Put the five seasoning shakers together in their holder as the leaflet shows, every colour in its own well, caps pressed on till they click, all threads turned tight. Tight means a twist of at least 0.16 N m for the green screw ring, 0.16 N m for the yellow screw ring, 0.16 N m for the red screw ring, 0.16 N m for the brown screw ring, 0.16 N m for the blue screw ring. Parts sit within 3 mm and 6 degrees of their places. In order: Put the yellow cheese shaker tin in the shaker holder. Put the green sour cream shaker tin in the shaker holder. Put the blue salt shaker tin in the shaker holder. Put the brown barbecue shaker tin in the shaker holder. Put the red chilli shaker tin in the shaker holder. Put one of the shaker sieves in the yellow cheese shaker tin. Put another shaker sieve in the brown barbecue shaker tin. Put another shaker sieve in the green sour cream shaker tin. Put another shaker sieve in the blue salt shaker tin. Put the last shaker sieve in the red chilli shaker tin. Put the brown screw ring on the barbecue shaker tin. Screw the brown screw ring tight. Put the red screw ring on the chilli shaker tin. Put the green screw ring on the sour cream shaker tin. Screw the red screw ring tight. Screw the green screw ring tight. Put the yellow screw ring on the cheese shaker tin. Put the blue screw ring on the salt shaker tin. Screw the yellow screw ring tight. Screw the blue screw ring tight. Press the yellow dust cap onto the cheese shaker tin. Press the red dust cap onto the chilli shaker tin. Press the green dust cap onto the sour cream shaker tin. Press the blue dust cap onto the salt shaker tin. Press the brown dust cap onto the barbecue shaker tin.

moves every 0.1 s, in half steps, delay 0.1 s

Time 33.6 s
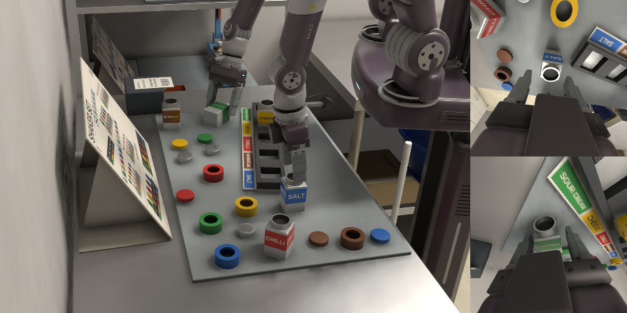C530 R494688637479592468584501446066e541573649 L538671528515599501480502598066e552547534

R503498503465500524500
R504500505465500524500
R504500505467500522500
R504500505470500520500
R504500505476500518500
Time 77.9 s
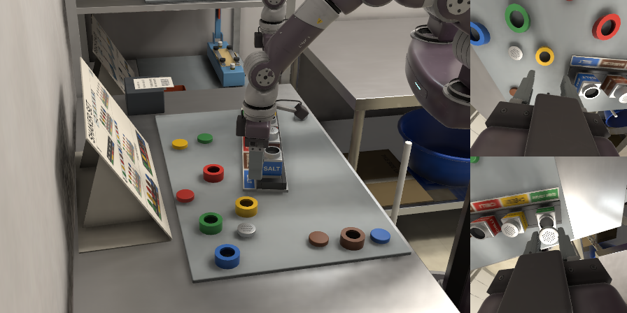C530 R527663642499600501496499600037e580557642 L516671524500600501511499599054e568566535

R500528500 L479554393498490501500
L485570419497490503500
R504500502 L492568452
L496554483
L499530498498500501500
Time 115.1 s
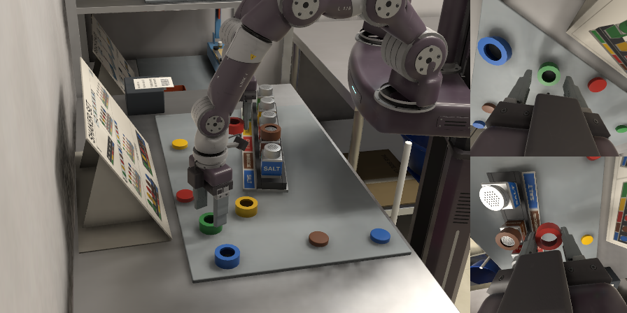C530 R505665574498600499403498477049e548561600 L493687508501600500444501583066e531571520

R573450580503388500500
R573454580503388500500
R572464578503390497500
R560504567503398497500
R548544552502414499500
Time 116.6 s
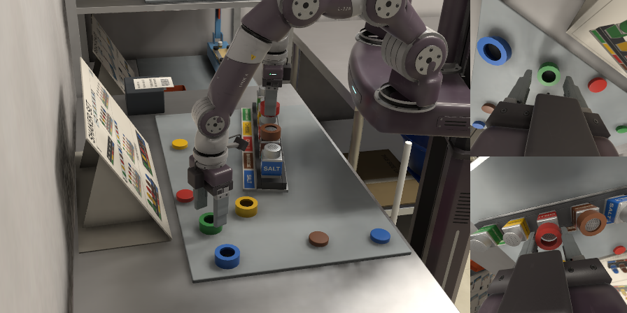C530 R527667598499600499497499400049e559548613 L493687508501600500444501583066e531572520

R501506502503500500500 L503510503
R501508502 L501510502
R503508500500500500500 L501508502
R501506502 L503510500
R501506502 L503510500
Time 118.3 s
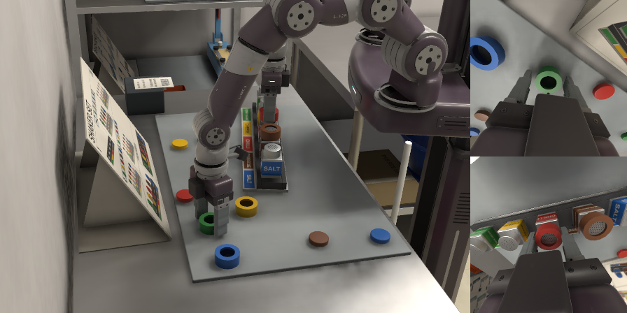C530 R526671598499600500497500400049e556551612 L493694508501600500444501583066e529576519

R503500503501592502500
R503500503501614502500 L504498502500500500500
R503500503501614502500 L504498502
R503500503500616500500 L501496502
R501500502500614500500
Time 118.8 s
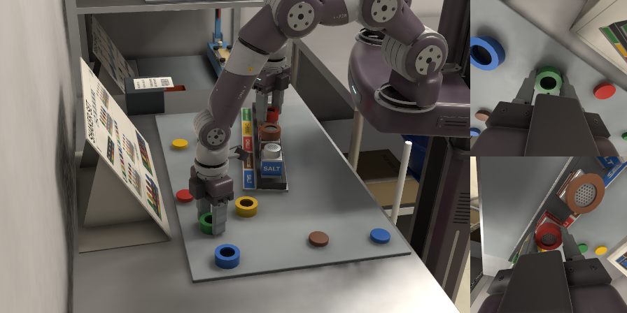C530 R526671598499600500423499436049e556552612 L493694508501600500445501583049e529576519

R501500502500614500500
R501500502500614503500
R503500503500616503500
R501500502500616500500
R501500502500614500500
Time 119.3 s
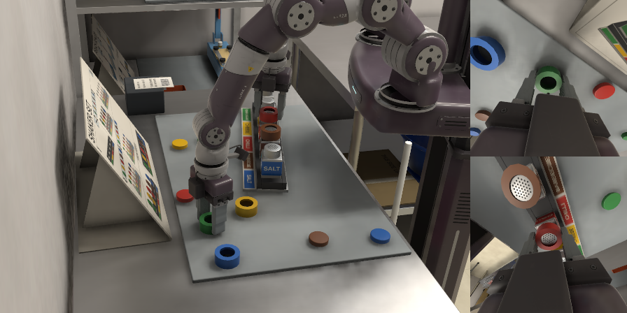C530 R526672598499600500406499534049e556552612 L493694508501600500445501583049e529576519

R501500502500616503500
R503500503500616503500
R501500502498614501500
R501500502500614500500
R501500502500614500500
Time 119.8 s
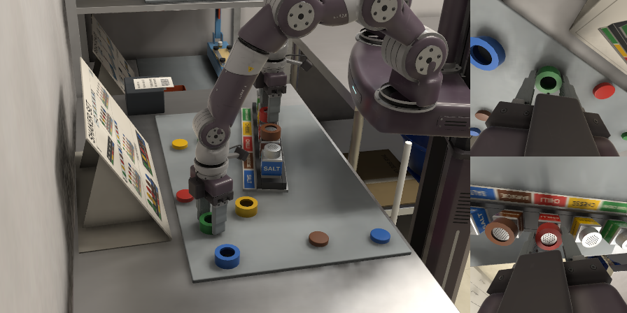C530 R526672598499600500482500598049e556552612 L493694508501600500445501583049e529576519

R503500503500614503500
R503500503500616503500
R503500503501616502500
R501500504500616500500
R503500503500614500500
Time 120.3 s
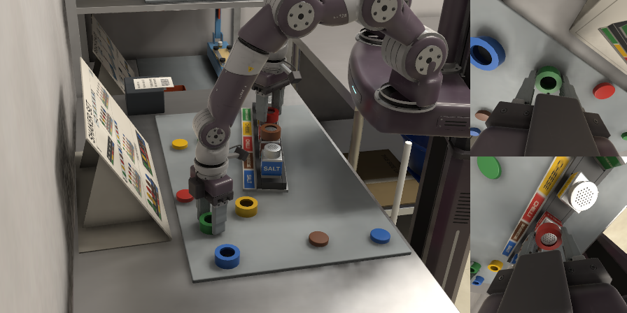C530 R526672598499600500576501565049e556552612 L493694508501600500445501583049e529576519

R503500503501614502500
R503500503501614502500
R503500503500608500511
R503500503500568500500
R501500502501526502500
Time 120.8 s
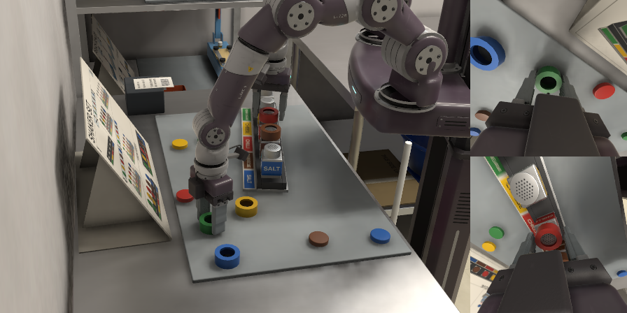C530 R526672598499600500596501473060e556552612 L493694508501600500445501583049e529576519

hold
R501498502500492500500
R501498502500454500500
R501498502500414500500
R501498502502392499500
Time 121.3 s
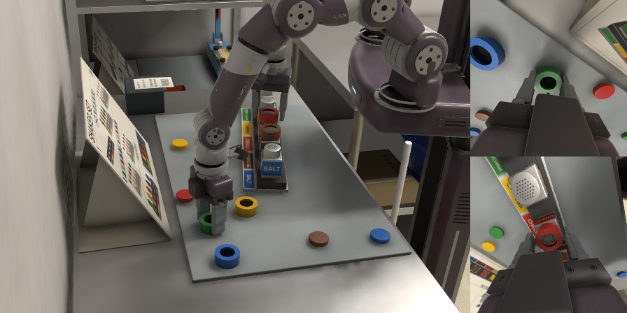C530 R526672598499600500599501489060e556552612 L493694508501600500445501583049e529576519

R503498503502390499500
R501498502500388500500
R501498502500388500500
R501500502500388500500
R504500502502388499500
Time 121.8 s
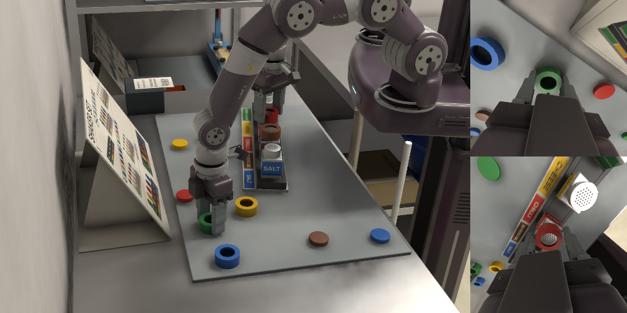C530 R526672598499600500562501578060e556552612 L493694508501600500445501583049e529576519

R504498502502390499500
R501498502500388500500
R501498502499388498500
R503498503502388499500
R503498503500388500500
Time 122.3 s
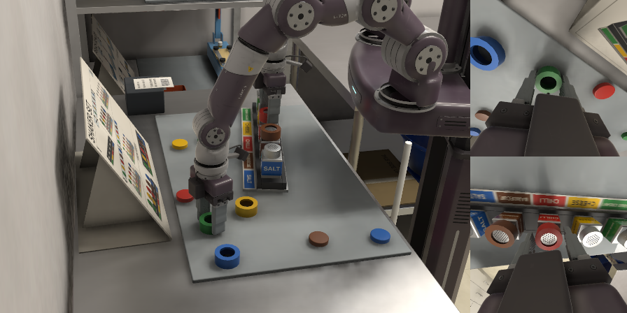C530 R526672598499600500466500594060e556552612 L493694508501600500445501583049e529576519

R503500500500388500500
R501500502500390500500
R501498502500390500500
R501498502500388500500
R501498502500388500500
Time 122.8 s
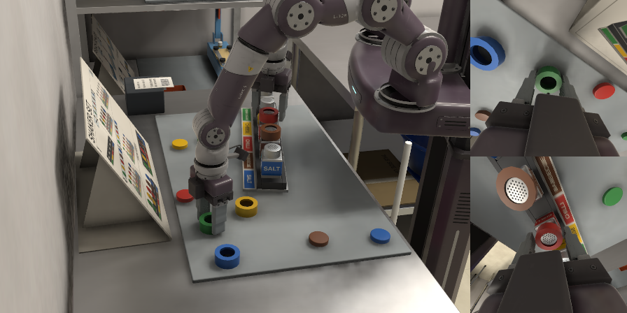C530 R526672598499600500402499521060e555552612 L493694508501600500445501583049e529576519

R501498502501388502500
R503498503501394502500
R504500502500432500500
R501500502500474500500
R501498502
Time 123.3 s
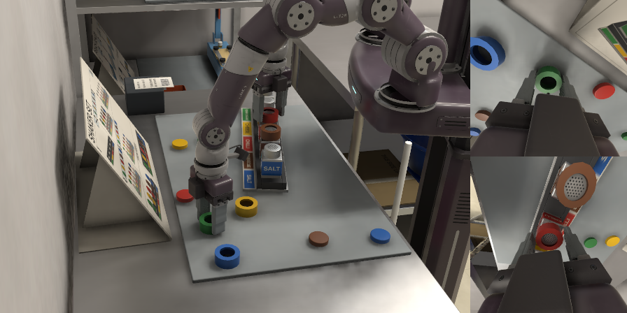C530 R526672598499600500417499444060e555552612 L493694508501600500445501583049e529576519

hold
R503498500500502500487
hold
hold
hold
R503500503500506500490
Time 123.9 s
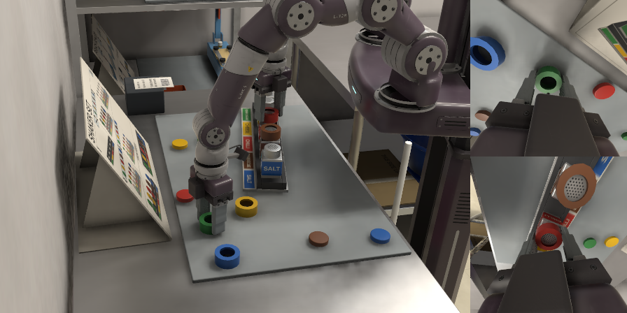C530 R526672598499600500417499444050e555552611 L493694508501600500445501583049e529576519

R503500503500542500490
R503500503500582500490
R503500503498602501500
R503500503498606501500
R501500502500604500500
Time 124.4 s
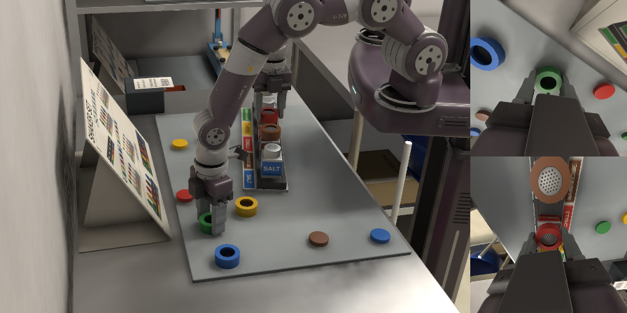C530 R526672598499600500401499489050e555552612 L493694508501600500445501583049e529576519

R501500502500606500500
R501500502500604500500
R501500502498606501500
R501500502500604503500
R503500503501606502500
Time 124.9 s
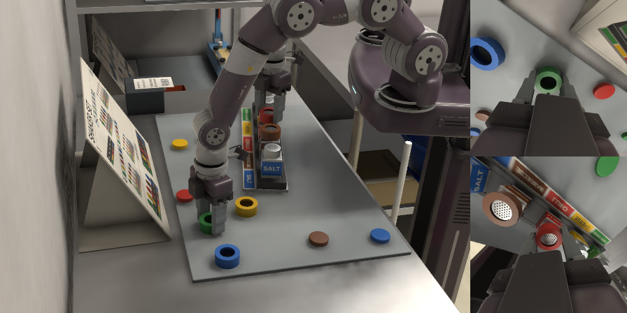C530 R526672598499600500434500575050e555552612 L493694508501600500445501583049e529576519

R501500502500606500500
R501500504500604500500
R503500503500604503500
R503500503501606502500
R503500503501606502500
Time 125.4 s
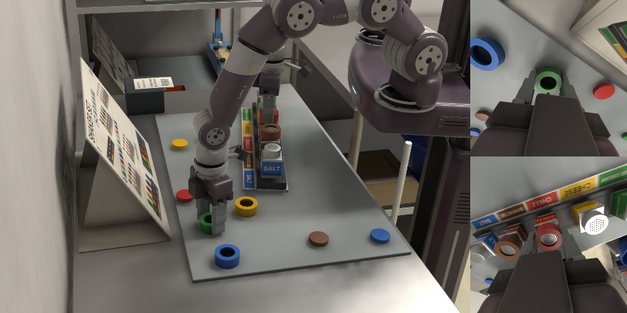C530 R526672598499600500522501597050e555552612 L493694508501600500445501583049e529576519

R503502503500604500500
R503502503500606500500
R503502503500606500500
R503500503501606502500
R503500503501606502500
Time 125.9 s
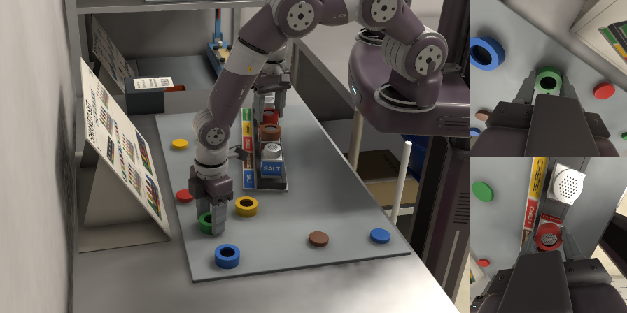C530 R526673598499600500593501537050e555552612 L493694508501600500445501583049e529576519

R503502503500606500500
R503502503500602500500
R503500503501576502500
R503500503501548502500
R501500502500530500500
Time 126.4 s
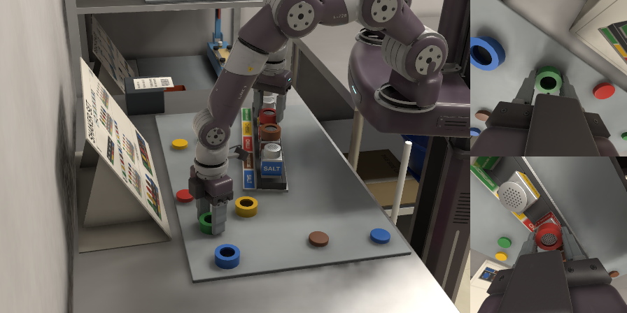C530 R526673598499600500588501453050e555553612 L493694508501600500445501583049e529576519

R501500502500522500500
R503500503501516502500
R503500503501510502500
R501500504500508500500
R501500504500508500500
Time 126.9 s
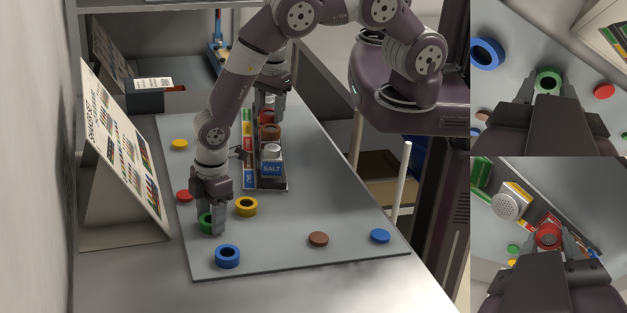C530 R526673598499600500578501437050e555553612 L493694508501600500445501583049e529576519

R503500503501508502500
R501500502501506502500
R501498502500498500500
hold
hold
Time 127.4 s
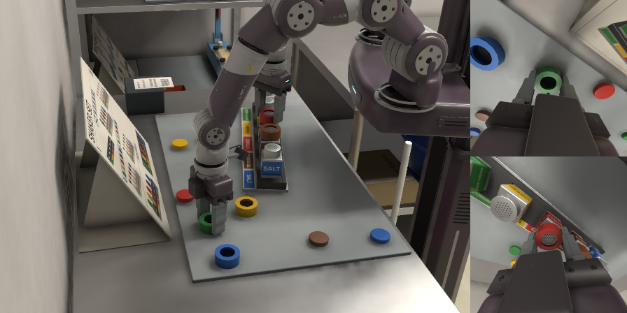C530 R526673598499600500575500434050e555553612 L493694508501600500445501583049e529576519

hold
hold
R501498502500500500516
hold
hold
hold
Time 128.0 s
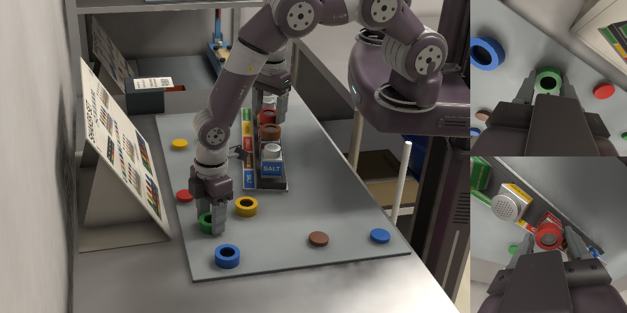C530 R526673598499600500576500435066e555553612 L493694508501600500445501583049e529576519

R504492505 L501488502500500500490
R507468512 L503462503500500500490
R513450531498494501500 L506436513500496500490
R526456569498486501500 L516416544500488500500
R537470604500480500500 L524416579500478500500
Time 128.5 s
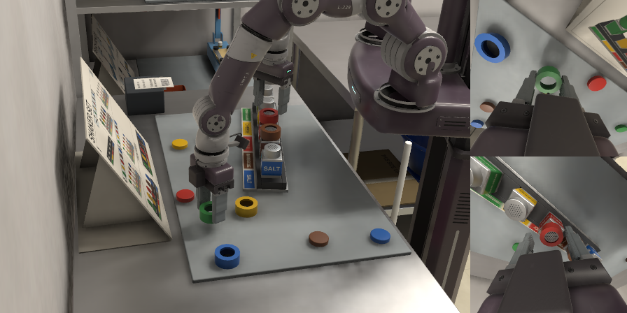C530 R528666602499600499578501437066e559548615 L494685510501600500443501582049e531571521

R544486622502476499500 L532436608500472500500
R545496627502474499500 L535458624502470499500
R543500625502474499500 L537472630503468497500
R545500624502474499500 L536474631504468499500
R548500624503476500500 L537474630503468500500
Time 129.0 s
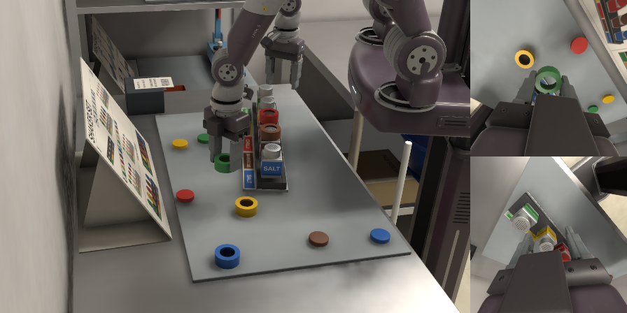C530 R538663634499600498590500456066e566542633 L501672539501600499424501564049e539556537

R549498623503476500500 L540472630502468499500
R554498622503474500500 L540472630503470497500
R559498619504474499500 L537472630504470499500
R567500613504474499500 L537474630503468500500
R575500610503474497500 L538472632503468500500
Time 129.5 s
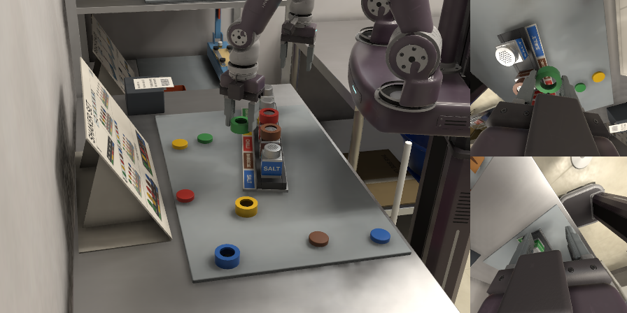C530 R551663666498600498597501477066e573541650 L510665572500600499409501541049e547550556

R584498602503476497500 L539472629504468499500
R593498592504476499500 L539472629503468497500
R606498579504474499500 L539472629502468499500
R614498567503474497500 L539472629503470500500
R620498551503476497500 L537472627504470499500
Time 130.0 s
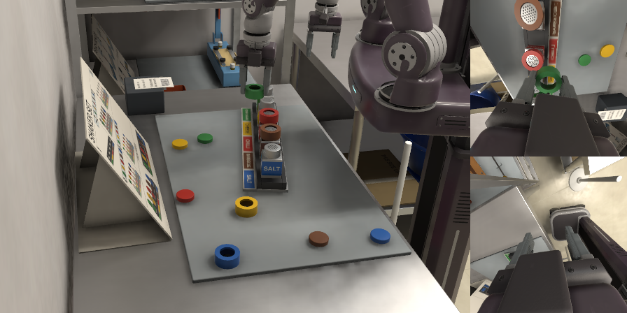C530 R574663690498600499600502500066e586541664 L519658606500600499401500513049e555549573

R624498540503476497500 L537474627504468499500
R623498536503476497500 L539480629502468499500
R609500532502478496500 L535500621503470500500
R580502522502484496500 L527540592503474500500
R550502513500490497500 L515570560503480500500
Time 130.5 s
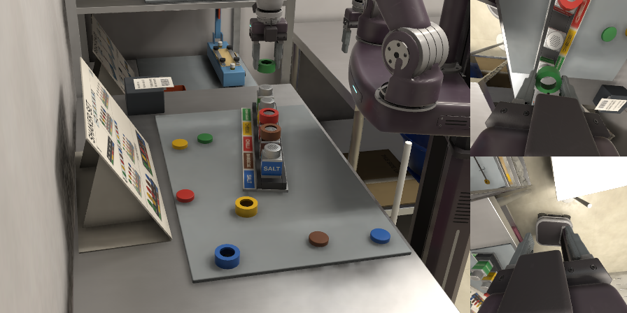C530 R604663701498600499598502520066e602542670 L527655638500600499401500486049e560556589

R522498505500496497500 L506566526
L502546509
L502522499
hold
R502500499
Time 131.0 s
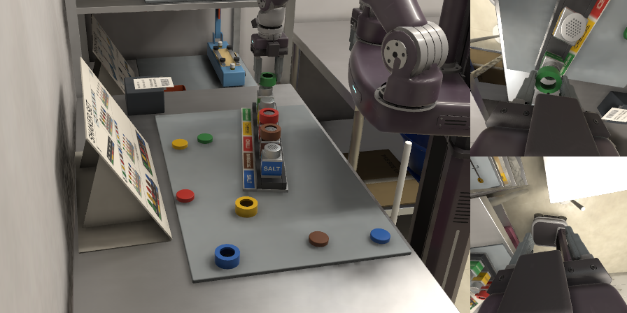C530 R608663702499600500597501523066e606543671 L529667643500600500402500480049e558567596

hold
hold
hold
R499498496 L499500496
R498498494
hold
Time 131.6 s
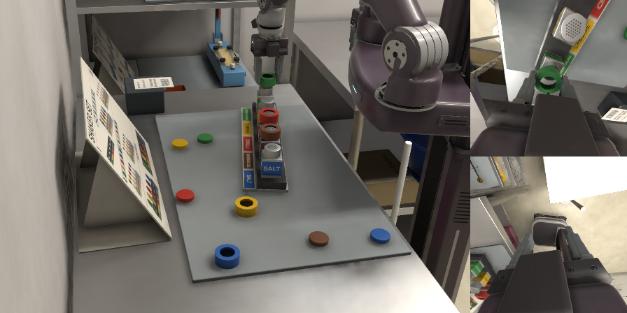C530 R608663702499600500597501523066e606543671 L529667643500600500402500480049e558567596

L500498497
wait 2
L499500496
L496502493
L495504491
L496506493
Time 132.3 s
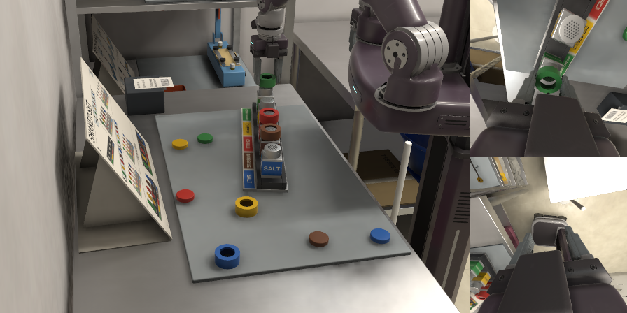C530 R608663702499600500597501523066e606543671 L528668642500600500402500480049e558567596

L499508496
L502508499
L502508499
L502508499
L500508497502500499500
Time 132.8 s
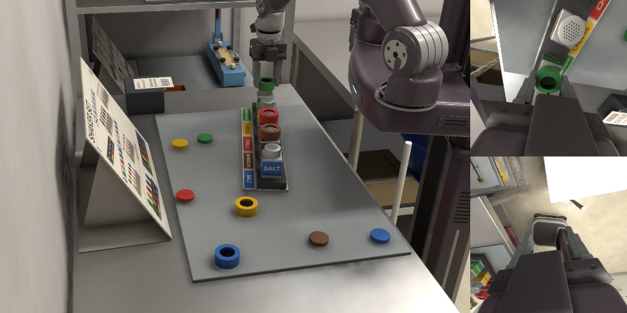C530 R608663702499600500597501523066e606543671 L528670642500600500402500480049e557568596

L499508498
L499506498
hold
L502500499
hold
hold
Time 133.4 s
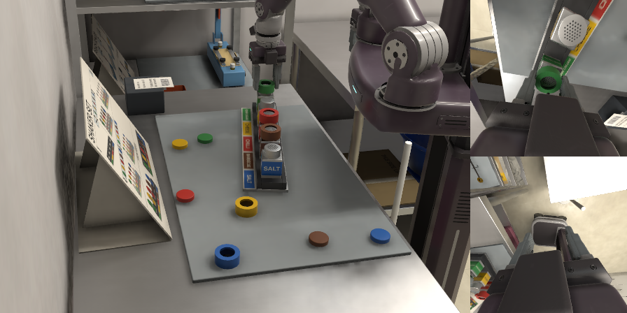C530 R608663702499600500597501523066e606543671 L528672642501600500402501480049e557569597

L500498497500546500500
L500500497500592500500
L500500497501614502500
L502500499501614502500
L502498499501614502500
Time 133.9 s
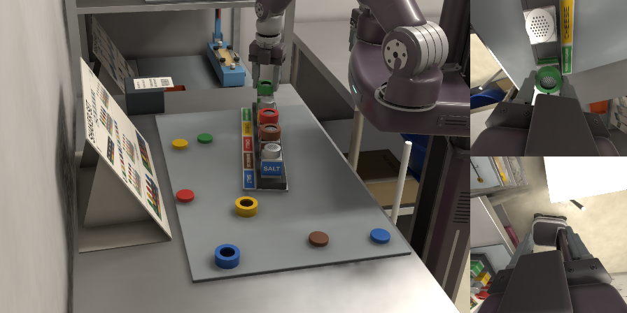C530 R608663702499600500597501523066e606543671 L528672641501600500409501541049e557570597

L500498500501614502500
L500498500500614500500
L500498500500614500500
L500498497503616500500
L500498497503616500500
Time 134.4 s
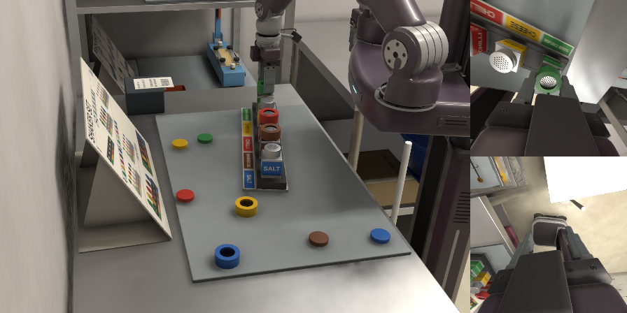C530 R608663702499600500597501523066e606543671 L528673642501600499489501599049e557570597

L502498499501614502500
L502500499501614502500
L502500499501616502500
L502498499501616502500
L502498499501614502500
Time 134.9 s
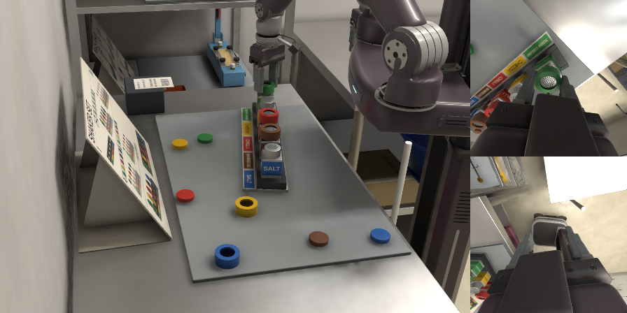C530 R608663702499600500597501523066e606543671 L528673642501600500581499559049e557570597

L500498497501614502500
L500500497501614502500
L502500499500616500500
L502500499500616500500
L502498499501616502500
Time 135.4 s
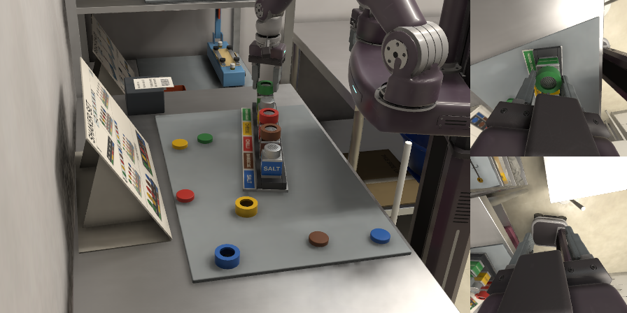C530 R608663702499600500597501523066e606543671 L528673642501600500592499460049e557570597

L500498497501614502500
L500498497501616502500
L500500497501614502500
L500500497501608502511
L502498499500570500500
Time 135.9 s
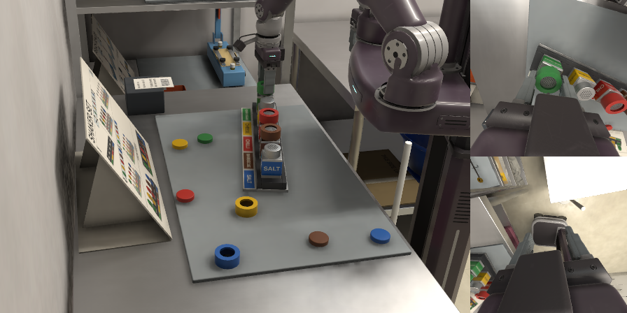C530 R608663702499600500597501523066e606543671 L528673642501600500512500401049e557570597

hold
hold
L500498497501492502500
L500498497500456500500
L500500497500416500500
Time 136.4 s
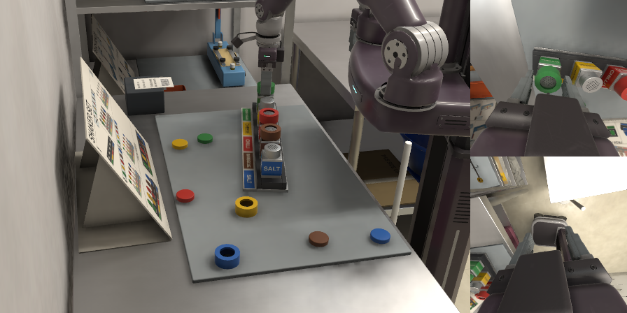C530 R608663702499600500597501523066e606543671 L528673642501600500496500400060e557570597

L500500497500394500500
L502498499500392500500
L502498499499392498500
L500498497499390498500
L500500497499390498500
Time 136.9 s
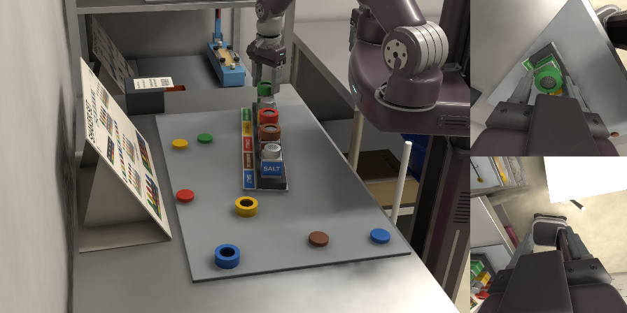C530 R608663702499600500597501523066e606543671 L528673642501600500579499438060e557570597

L500498497502390499500
L502498499502390499500
L502498499500390500500
L502500499499390498500
L500498497499390498500
